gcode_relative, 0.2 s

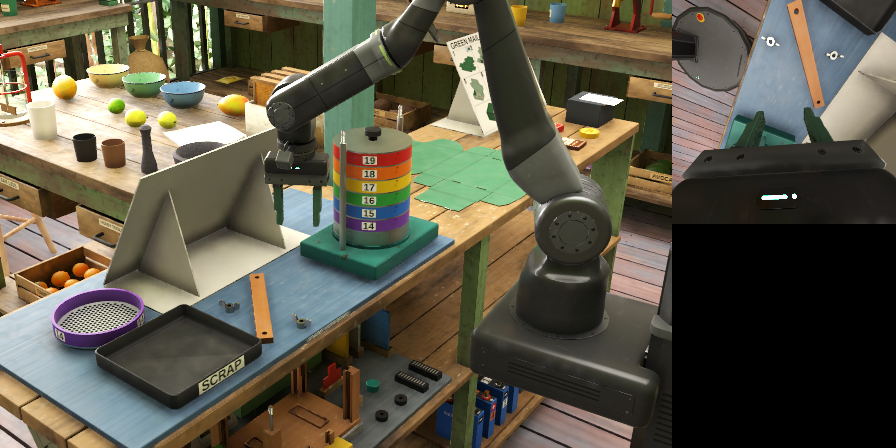R 524 111 177, 0 0 -100, 90 44 0, 56. Camera -261 1218 796, 49 -77 -42, -84 -54 0

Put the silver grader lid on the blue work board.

G91 G1 X-2.7 Y-35.9 Z32.7 A-0.1 B0.3 C-4.5 S56.0
